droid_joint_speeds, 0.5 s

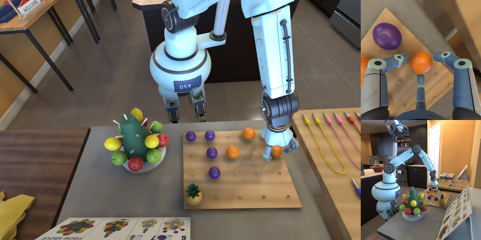R joints -17 43 100 27 19 -9, 501 217 807, 14 24 -96, 99 0 14, 61, tips 0 -38 146, 33 19 146, -33 20 147. Torso joints 278. Base. Camera 721 -166 1426, -60 10 -80, 25 97 -7

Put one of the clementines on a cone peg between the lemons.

[0.00, 0.00, 0.00, 0.00, 0.00, 0.00, 0.63, 0.000, 0.008, 0.000, -0.006, -0.004, 0.000, 0.007, -0.005, 0.000, 0.000, 0.000, 0.000, 0.000]
